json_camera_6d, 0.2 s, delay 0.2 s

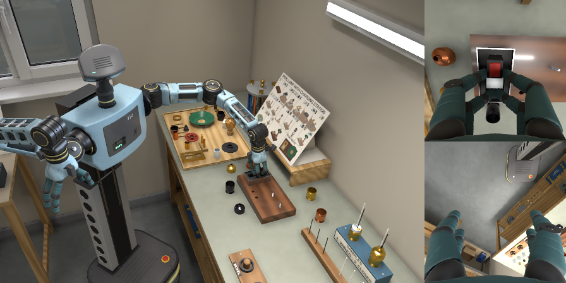R -422 152 1057, 0 80 60, 52 -51 69, 112, tips 19 -66 131, 19 66 131, -19 66 131, -19 -66 131. L 208 136 1645, 7 78 62, 34 56 -75, 17, tips 19 16 130, 19 -18 131, -19 -5 127, -19 5 127. Base. Camera 1175, 0 -80 -59
{"right": {"position": [-0.422, 0.152, 1.057], "rotation": [-0.856, -0.309, 0.414, 0.516, -0.510, 0.688], "gripper": 0.112, "thumb": [0.019, -0.066, 0.131], "index": [0.019, 0.066, 0.131], "middle": [-0.019, 0.066, 0.131], "ring": [-0.019, -0.066, 0.131]}, "left": {"position": [0.208, 0.136, 1.645], "rotation": [0.936, -0.262, 0.234, 0.345, 0.562, -0.752], "gripper": 0.017, "thumb": [0.019, 0.016, 0.130], "index": [0.019, -0.018, 0.131], "middle": [-0.019, -0.005, 0.127], "ring": [-0.019, 0.005, 0.127]}, "base": [0.000, 0.000, 0.000]}

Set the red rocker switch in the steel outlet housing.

{"right": {"position": [-0.419, 0.151, 1.057], "rotation": [-0.856, -0.310, 0.413, 0.516, -0.509, 0.689], "gripper": 0.112, "thumb": [0.019, -0.066, 0.131], "index": [0.019, 0.066, 0.131], "middle": [-0.019, 0.066, 0.131], "ring": [-0.019, -0.066, 0.131]}, "left": {"position": [0.210, 0.136, 1.646], "rotation": [0.937, -0.256, 0.237, 0.344, 0.561, -0.753], "gripper": 0.002, "thumb": [0.019, -0.005, 0.121], "index": [0.019, 0.018, 0.110], "middle": [-0.019, 0.017, 0.113], "ring": [-0.019, -0.017, 0.113]}, "base": [0.000, 0.000, 0.000]}
